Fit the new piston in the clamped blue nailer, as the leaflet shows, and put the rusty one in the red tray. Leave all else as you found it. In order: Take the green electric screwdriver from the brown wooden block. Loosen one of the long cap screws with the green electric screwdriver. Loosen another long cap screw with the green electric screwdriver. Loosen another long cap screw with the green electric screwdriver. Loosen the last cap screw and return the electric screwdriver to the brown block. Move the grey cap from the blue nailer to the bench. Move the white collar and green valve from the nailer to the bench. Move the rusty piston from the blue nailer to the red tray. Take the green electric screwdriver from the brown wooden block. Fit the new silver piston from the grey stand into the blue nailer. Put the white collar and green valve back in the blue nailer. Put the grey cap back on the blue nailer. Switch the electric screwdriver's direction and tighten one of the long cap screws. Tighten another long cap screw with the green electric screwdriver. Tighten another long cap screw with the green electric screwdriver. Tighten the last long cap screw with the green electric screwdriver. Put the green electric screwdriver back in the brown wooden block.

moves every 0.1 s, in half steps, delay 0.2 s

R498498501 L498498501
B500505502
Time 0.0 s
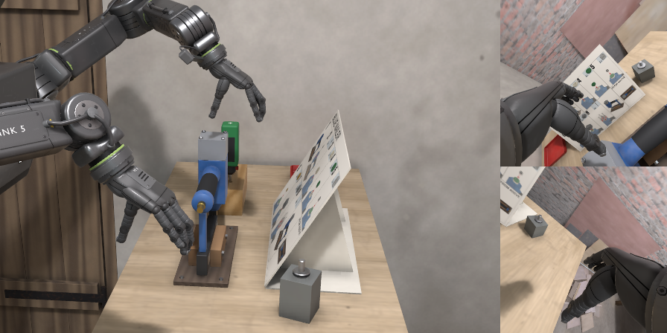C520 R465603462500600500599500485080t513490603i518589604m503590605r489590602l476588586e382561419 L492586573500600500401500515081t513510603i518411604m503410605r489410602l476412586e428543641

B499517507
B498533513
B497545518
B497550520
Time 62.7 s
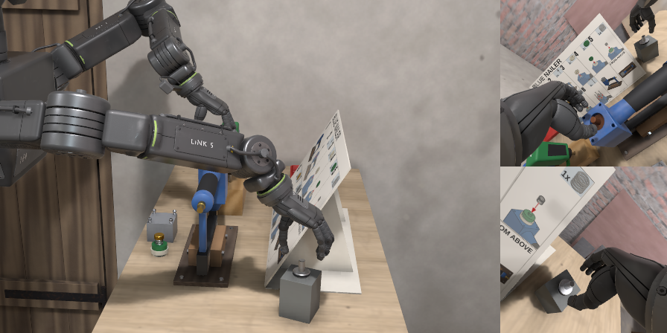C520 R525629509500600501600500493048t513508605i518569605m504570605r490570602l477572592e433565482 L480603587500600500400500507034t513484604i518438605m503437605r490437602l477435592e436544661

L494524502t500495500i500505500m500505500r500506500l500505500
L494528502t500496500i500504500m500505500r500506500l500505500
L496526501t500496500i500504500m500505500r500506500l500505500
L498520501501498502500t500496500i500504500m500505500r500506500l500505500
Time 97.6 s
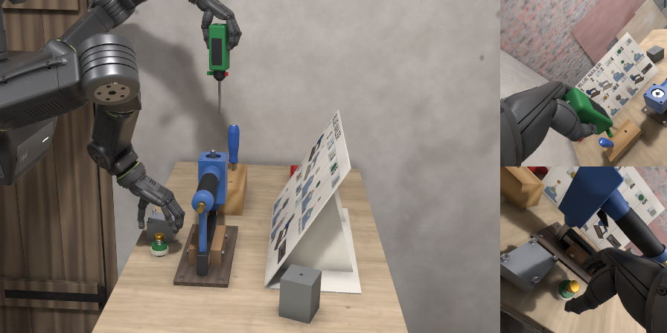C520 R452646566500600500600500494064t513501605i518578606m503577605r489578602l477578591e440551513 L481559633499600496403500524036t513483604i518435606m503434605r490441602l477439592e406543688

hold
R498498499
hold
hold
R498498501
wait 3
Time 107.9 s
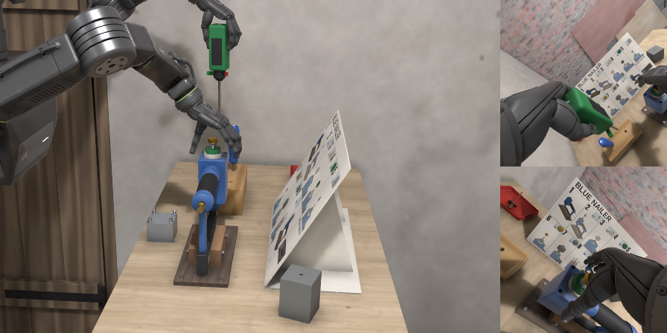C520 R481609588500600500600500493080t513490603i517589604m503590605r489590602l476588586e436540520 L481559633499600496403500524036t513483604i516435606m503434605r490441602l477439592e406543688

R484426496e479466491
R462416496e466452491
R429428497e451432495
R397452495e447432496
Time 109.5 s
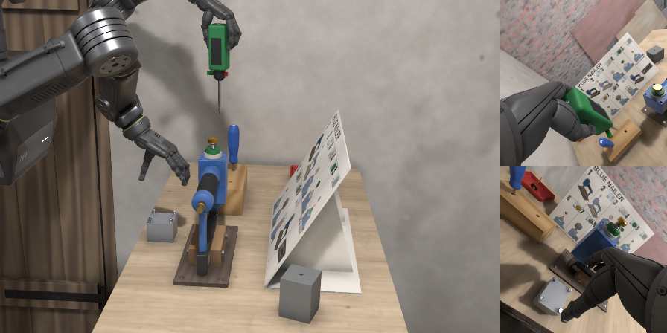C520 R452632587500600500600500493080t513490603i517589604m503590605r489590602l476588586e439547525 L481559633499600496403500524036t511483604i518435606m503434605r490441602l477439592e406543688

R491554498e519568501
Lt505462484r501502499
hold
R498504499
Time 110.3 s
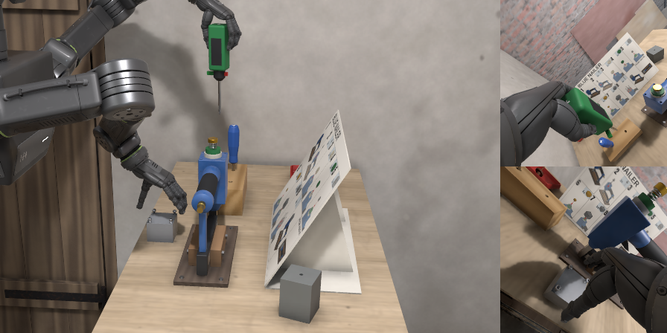C520 R450644587500600500600500493080t513490603i517589604m503590605r489590602l476588586e444562525 L481559633499600496403500524036t512483604i518435606m503434605r490441602l477439592e406543688

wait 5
Lt506462483r500501500
hold
hold
hold
hold
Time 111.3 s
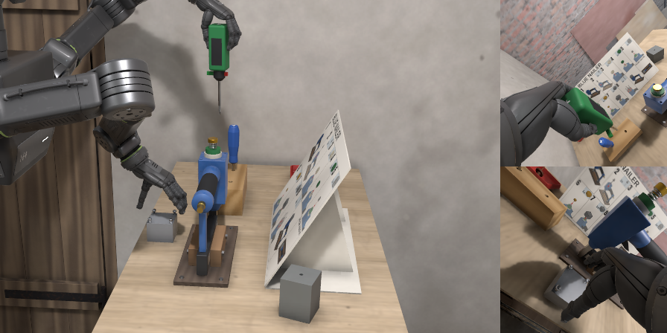C520 R450644587500600500600500493080t513490603i517589604m503590605r489590602l476588586e444562525 L481559633499600496403500524036t513483604i518435606m503434605r490442602l477439592e406543688

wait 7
Lt503462483m501516494
hold
hold
hold
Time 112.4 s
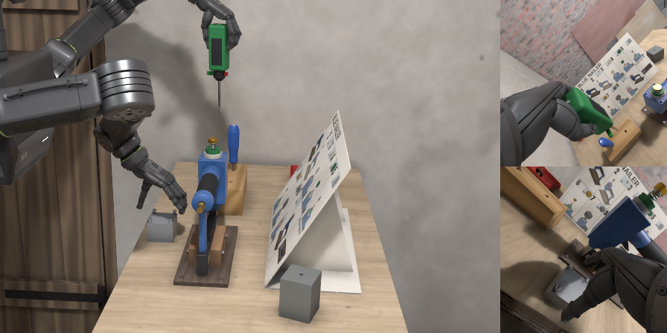C520 R450644587500600500600500493080t513490603i517589604m503590605r489590602l476588586e444562525 L481559633499600496403500524036t513483604i518435606m504435605r490442602l477439592e406543688

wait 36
R498514499t500506501i500495501m500498500r500497500l500498501e504522499
R498532499t500509501i500491501m500495500r500495500l500496502e508538498
R498546499r500495500l500497502e509550502
R498550499t499506500i500493500m500495500r500495500
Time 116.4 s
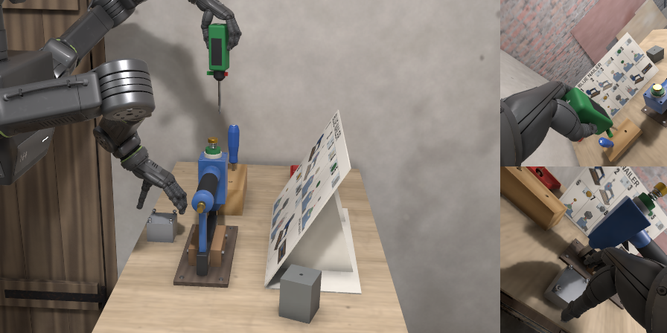C520 R450645587500600500600500493080t513493604i517586605m503589605r489588602l476587586e444564525 L481559633499600496403500524036t513483604i518435606m504434605r490442602l477439592e406543688

R496544499t499505500i500494500m500495500r500495500
R496534499t500506500i500494500m500495500r500495500l501497501
Rt500506500i500494500m500495500r500495500l501496502
Rt500506500i500499500m500495500r500494500l500498501
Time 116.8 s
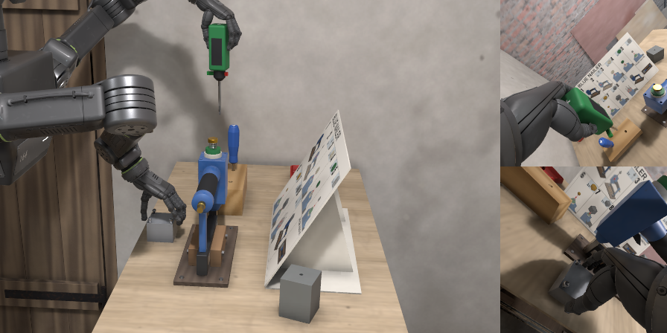C520 R450652587500600500600500493065t512501604i517576605m503582605r489581602l476585588e445570526 L481559633499600496403500524036t513483604i518435606m504434605r490442602l477439592e406543688

R497502497t500506500m500495500r500495500
Rt500501500m500495500r500495500l500497501
Rm500495500r500499500l500496502
Rt500501500i500498500m500500499l500495502
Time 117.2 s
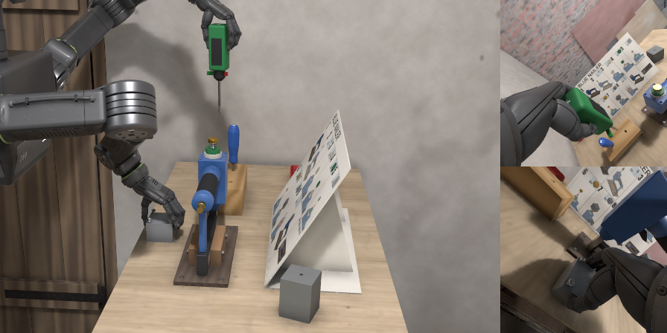C520 R450654587500600500600500493058t513505604i517576605m503576605r489576602l477582589e445571526 L481559633499600496403500524036t513483604i518435606m504434605r490442602l477439592e406543688

Rt500513500i500493501m500498500r500499500l500493501
R498500499t501523498i500487500m500496500r500497500
Rt502530495i500484500m500493500r500496500
hold
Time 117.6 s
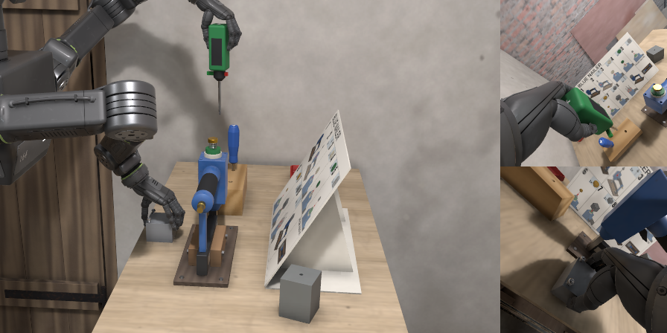C520 R450654587500600500600500493055t513506605i517574605m503575605r489575602l477572592e445571526 L481559633499600496403500524036t513483604i518435606m504434605r490442602l477439592e406543688

Ri500484499m500492499r500495500
Rt501528495i500483499 Lt502462483m500515495r501502499
R499498498
R498492499
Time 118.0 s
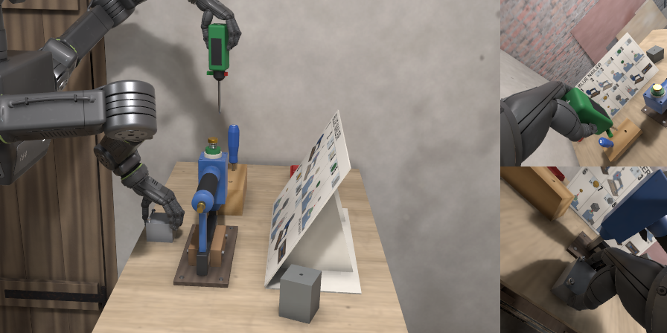C520 R450654587500600500600500493054t513508605i517574605m503575605r489575602l477571592e445571526 L481559633499600496403500524036t513483604i518435606m504434605r490442602l477439592e406543688

R498480499
R499450498e495462491
R504418499e488424493
R506388498e477388492
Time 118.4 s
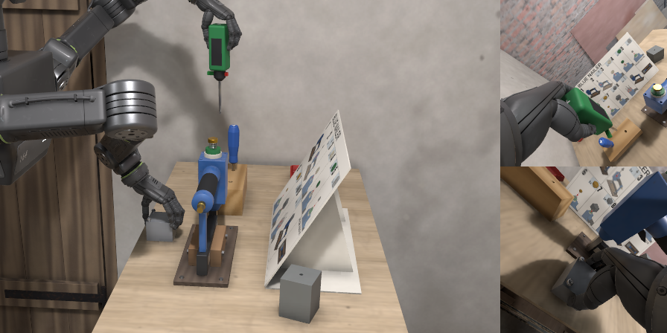C520 R450652587500600500600500493054t513507605i517574605m503575605r489575602l477571592e445570526 L481559633499600496403500524036t511483604i518435606m504434605r490441602l477439592e406543688

R506368498500498500500e461360494
R508356498e441342497 Lt505462484m500516495r501501500
R508352500e426340495
R508350500e425364485
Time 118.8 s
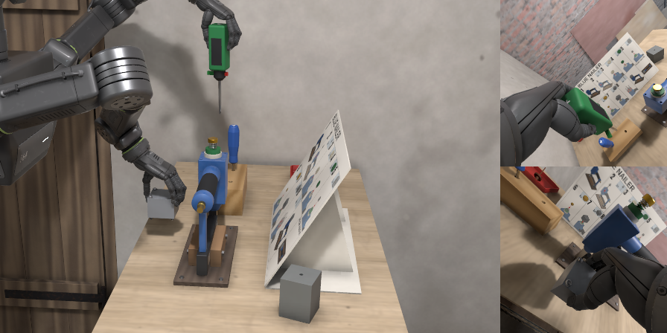C520 R452633587500600500600500493054t513507605i517574605m503575605r489575602l477571592e440550524 L481559633499600496403500524036t512483604i518435606m504434605r491441602l477439592e406543688

R508350500e431392473
R508350498e426404471
R510352499t500528495r501495500e431420469
R520354499e440438471
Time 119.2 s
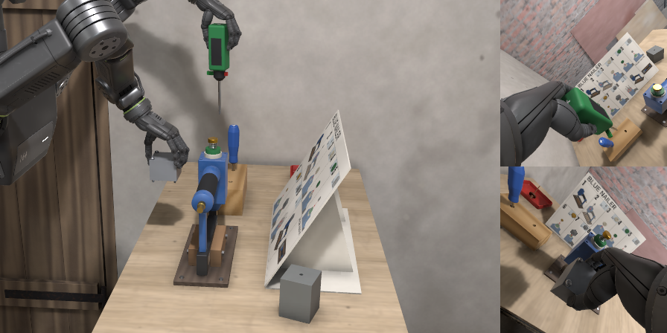C520 R454611587500600500600500494054t513507605i517574605m503575605r489575602l477571592e429530521 L481559633499600496403500524036t512483604i518435606m504434605r491441602l477439592e406543688

R535364501e447448479
R568398500e473474493
R599438500e504502505
R620482498e533530514
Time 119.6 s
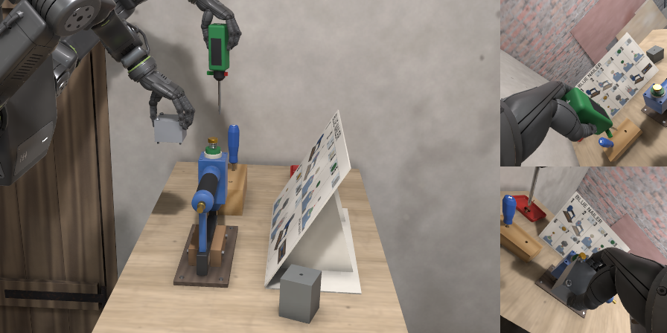C520 R459590587500600500600500494054t513507605i517574605m503575605r490575602l477571592e420521517 L481559633499600496403500524036t512483604i518435606m504434605r491441602l477439592e406543688

R620514498e552552515
R588554497499498498500
R551580496
R518576497
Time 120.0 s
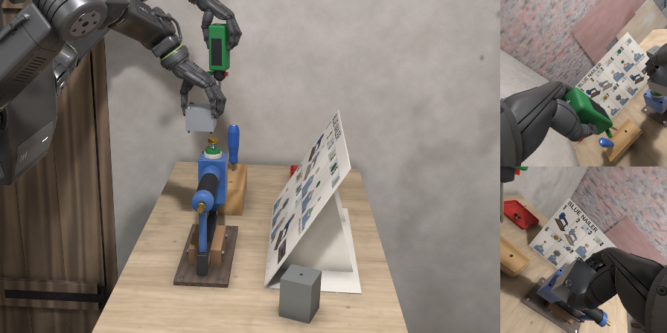C520 R477590587499600500600501494054t513507605i517574605m503575605r490575602l477571592e426527519 L481559633499600496403500524036t512483604i518435606m504434605r491441602l477439592e406543688

R501554498 Lt505462483i498524493
R497528497
hold
R498504499
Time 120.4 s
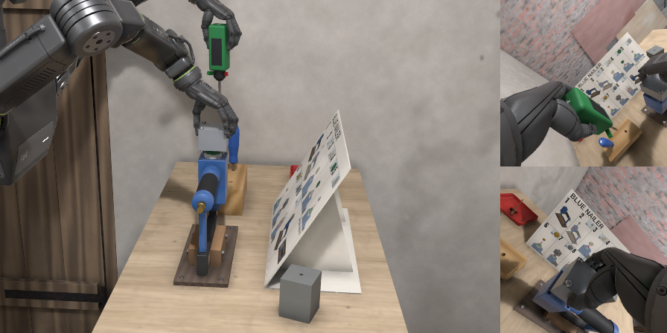C520 R480600587500600500600500495054t513507605i517574605m503575605r490575602l477571592e430532520 L481559633499600496403500524036t513483604i517435606m503434605r491442602l477439592e406543688

hold
Rt499528495m501492500
hold
hold
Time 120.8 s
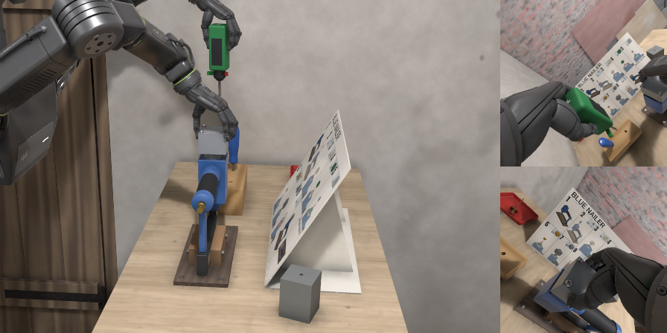C520 R480600587500600500600500495054t513507605i517574605m503575605r490575602l477571592e430532520 L481559633499600496403500524036t514483604i517435606m503434605r490442602l477439592e406543688

hold
R496500499
R496504499
R496508499
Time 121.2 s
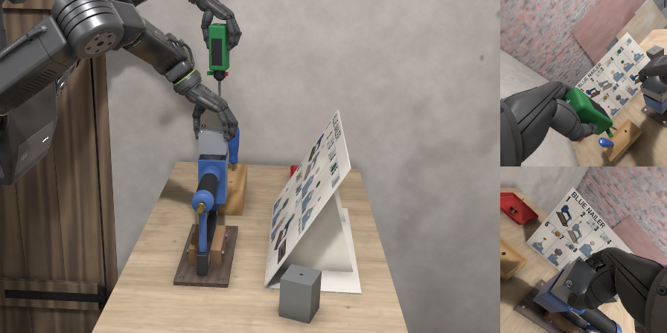C520 R480600587500600500600500495054t512507605i518574606m504575606r490575602l477571592e430532520 L481559633499600496403500524036t514483604i517435606m503434605r490442602l477439592e406543688

R496508499
R498510499
R497510497
R497510497
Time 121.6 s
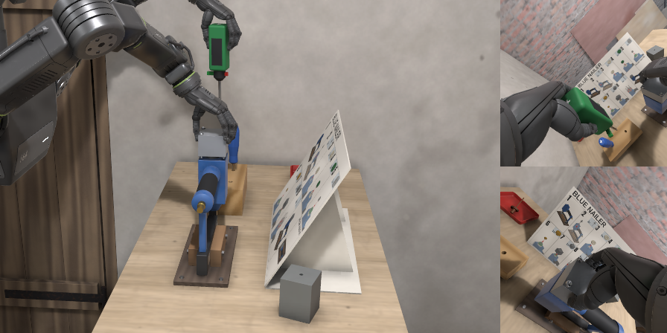C520 R480602588500600500600500495054t512507605i518574606m504575606r490575602l477571592e431533521 L481559633499600496403500524036t514483604i517435606m503434605r490442602l477439592e406543688

R497508497
Rt501528495i499484499m500492499r500495500
hold
hold
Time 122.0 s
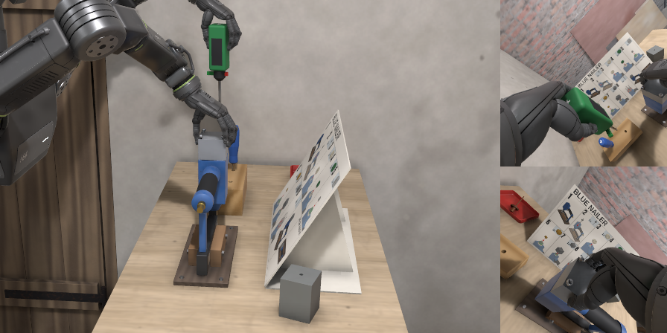C520 R480604587500600500600500495054t512507605i517574605m504575606r490575602l477571592e431533521 L481559633499600496403500524036t514483604i517435606m503434605r490442602l477439592e406543688

R496500499t500514499i500492500m500496500r500498500 Lt502462483
Rt499500500i501500500m501500500r501500500
Rt500499500i500501500m500501500r500501500l500501500
Rt500499500i500502500m500502500r500502500l500502500
R498500499t500499500i500502500m500502500r500502500
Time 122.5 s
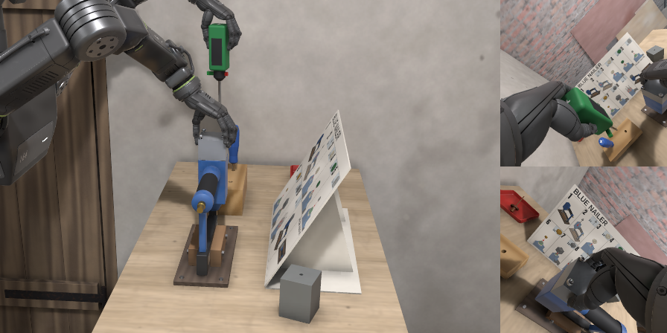C520 R480604587500600500600500495057t512506605i518575605m504576606r490576602l477571592e431533521 L481559633499600496403500524036t513483604i517435606m503434605r490442602l477439592e406543688

Rt500498500i500502500m500503500r500503500
Rt500490500i500508500m500508500r500508500l500509497
Rt501490500i500508500m500508500r500508500l500510497
Ri500505500m500504500r500504500
Ri500499500
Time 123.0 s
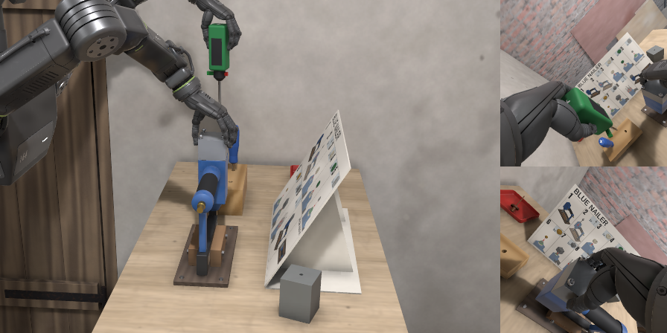C520 R480604588500600500600500495070t512499605i517582606m504582606r490582602l477577590e431534521 L481559633499600496403500524036t513483604i517435606m503434605r490442602l477439592e406543688

Ri500498500l500501499
Ri500499500
R497492497
R497480497
R497464497e489486497
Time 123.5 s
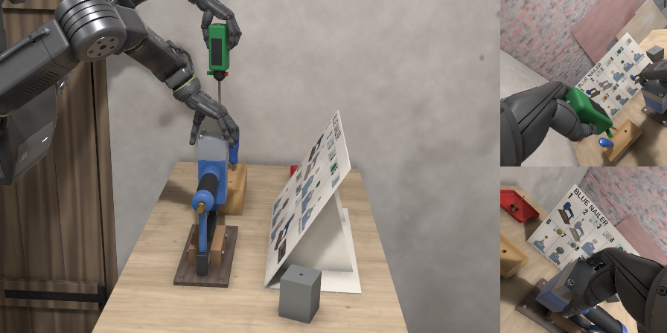C520 R480604588500600500600500495076t513494605i517583605m504584606r490584602l477581589e431534521 L481559633499600496403500524036t513483604i517435606m503434605r490442602l477439592e406543688

R497450497e486482494
R499442488506500498500e484480479
R500440477516500498500e483482453
R503444460528500495500
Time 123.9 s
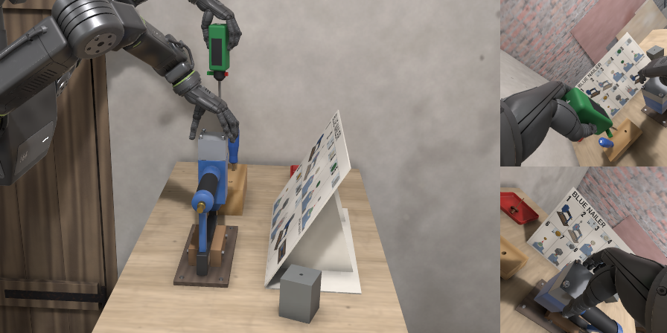C520 R480599587500600500600500495076t513494605i517583606m504584606r490584602l477581589e429531520 L481559633499600496403500524036t513483604i517435606m503434605r490442602l477439592e406543688

R507448444537500492500
R509454433545500492500
R510456429549500491500
R510458429549500491500
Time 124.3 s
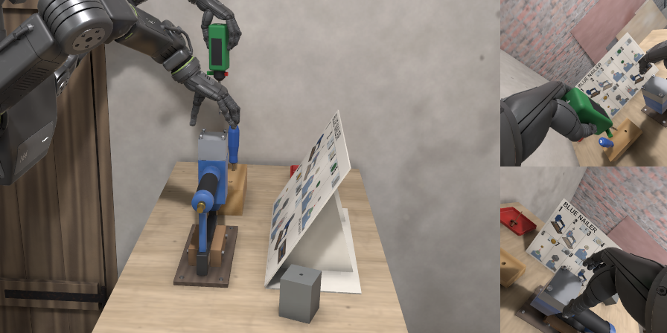C520 R481590582503599514600498495076t513494605i517583606m504584606r490584602l477581589e426530505 L481559633499600496403500524036t513483604i517435606m503434605r490442602l477439592e406543688

R510460429549500491500
R507460434549500491500e464538390
R503460441549500491500
R496460455549502491500 L496492486500498500500
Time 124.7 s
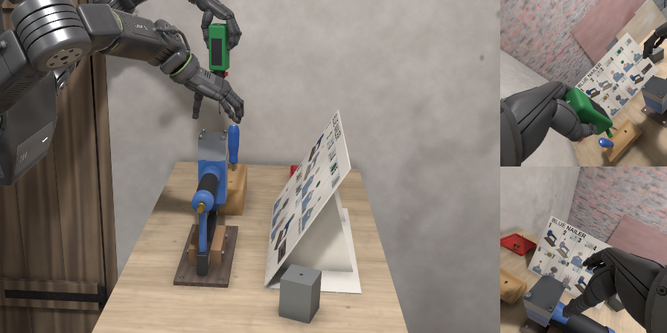C520 R483584572508591540600494494076t513494605i517583606m504584606r490584602l477581589e421535486 L481559633499600496403500524036t513483604i517435606m503434605r490442602l477439592e406543688

R492464471551502490500 L497488466500494500500i500524494r500501500
R486470487551500490500 L496480439500488500500
R484474500551500490500 L497474412500482500500e520438445
R479474508549500491500 L496470395500478500500e519420426
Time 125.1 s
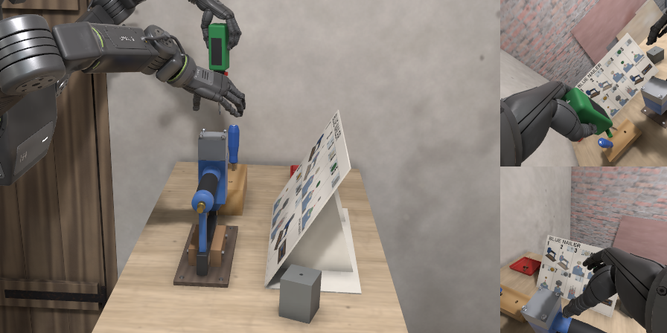C520 R483577566513577563599491491076t513494605i517583606m504584606r490584602l477581589e417542474 L481558631499600495402500522036t512483604i517435606m503434605r490442602l477439592e408541686

R477474515549500491500 L496468385500476500500e520416414
R474472518551500490500 L495466383500476500500e522422407
R475474521551500490500 L495466383498476501500e525430402
R475474523551500490500 L495474391498478501500
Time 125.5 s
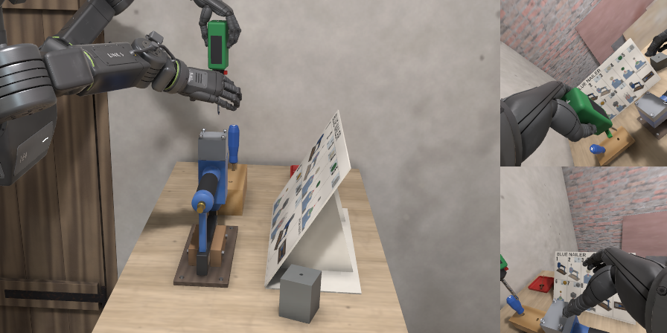C520 R481573568517557581599489488076t513494605i517583606m504584606r490584602l477581589e417551468 L481554615499600496401500511036t512483604i517435606m503434605r490442602l477439592e411529674

R476476525551500488500 L496484408498482501500e517454417
R479478529549500489500 L497494435500486500500e508466438
R483480536545500490500e540604516 L496496462e502478462
R489486551535500492500e551602536 Le501490481
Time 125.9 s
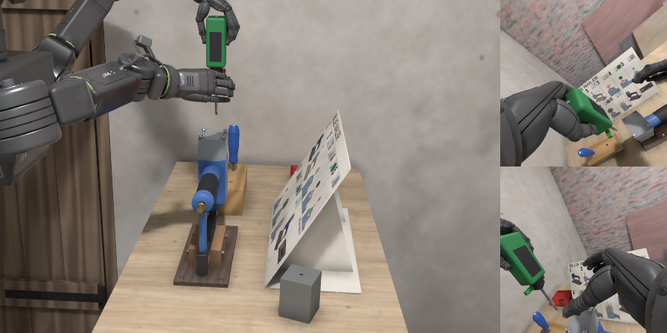C520 R477568572519532593598487484076t513494605i517583606m504584606r490584602l477581589e420563466 L480551598499600495400499499036t512483604i517435606m503434605r490442602l477439592e413520660

R500494566e561592556
R507500577e563578572
R511506578e558568577
R510506568e547554566
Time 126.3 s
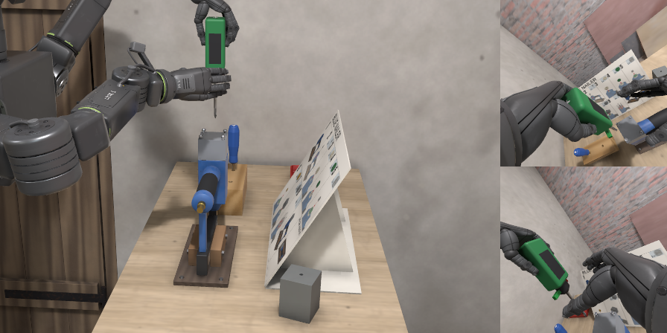C520 R476566580520515597597486482076t513494605i517583606m504584606r490584602l477581589e428577473 L480551595499600495400499497036t512483604i517435606m503434605r490442602l477439592e413519658

R507506550e533536553 L496498501
R503504532502500499500e520522536
hold
hold
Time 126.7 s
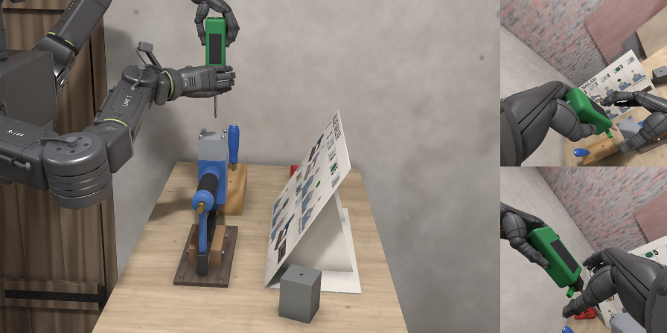C520 R478567590520514597597486482076t513494605i517583606m504584606r490584602l477581589e435584482 L480551595499600495400499497036t512483604i517435606m503434605r490442602l477439592e413519658

hold
hold
hold
hold
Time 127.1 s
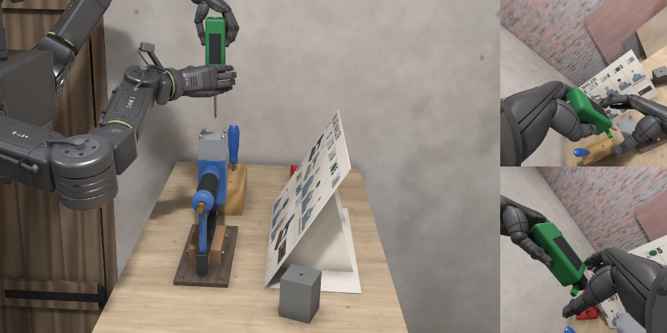C520 R478567592520513597597486482076t513494605i517583606m504584606r490584602l477581589e435584483 L480551595499600495400499497036t512483604i517435606m503434605r490442602l477439592e413519658

R498498501t500505500i500495500m500496500r500494500l500494502
Rt500511500i500490500m500490500r500489500l500489502
R500498500t500511500i500489500m500489500r500488500l499488502
Rt500510500i500490500m500489500r500488500l499496500
Rt500510500i500498500m500489500r500495500l500497500
Rt500501500i500501500m500501500l500503500
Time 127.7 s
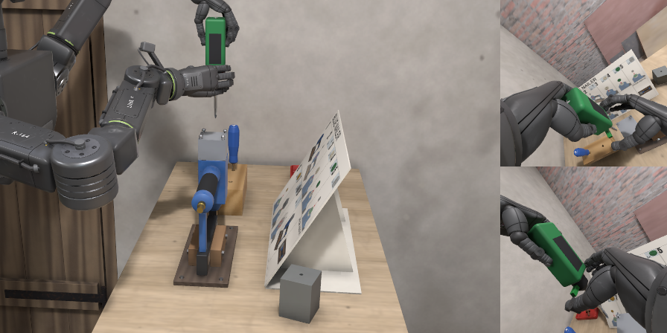C520 R479567592520514597597486482056t513505605i517574606m504574606r490573602l477569592e435584483 L480551595499600495400499497036t512483604i517435606m503434605r490442602l477439592e413519658

Rt500505500i500498500m500502499
Rt500510499i500492500m500502499
Rt501514499i500491500m500498499
Rt501517497i500488499m500494499r500499500l500499500
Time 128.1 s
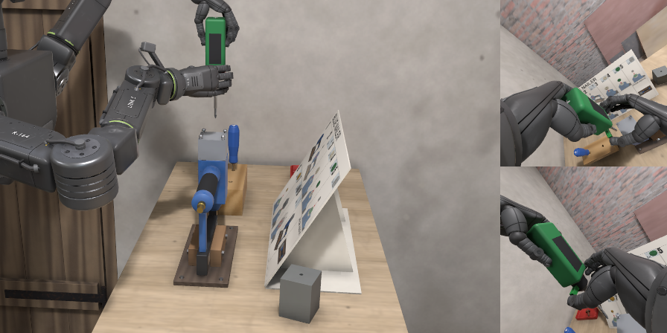C520 R479567592520514597597486482050t513509605i517573606m504572605r490569602l477571592e435584483 L480551595499600495400499497036t512483604i517435606m503434605r490442602l477439592e413519658

Rt501516497i500486498m500493499r500494500l500494500
Rt500512497i500486498m500492499r500491500l500491500
Ri500486499m500494500
Rt500509498r500495500l500495500
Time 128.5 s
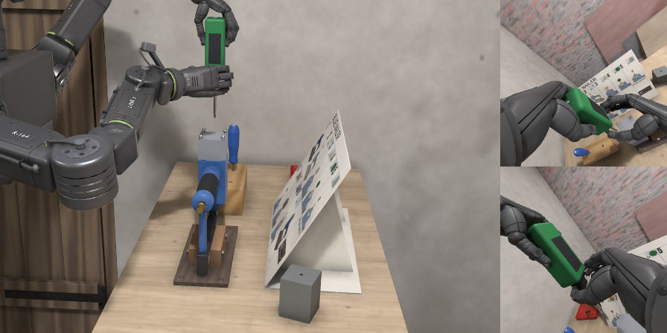C520 R479567592520514597597486482035t514519604i517569605m504565604r490566602l477568592e435584483 L480551595499600495400499497036t511483604i517435606m503434605r490442602l477439592e413519658

Rt500505499i501489499m500499500r500497500
Rt499502500i501491500m500501501 Lt506462483i500523494
Rt499501500i501494500
Rt500501500i500498500m500501500r500501500
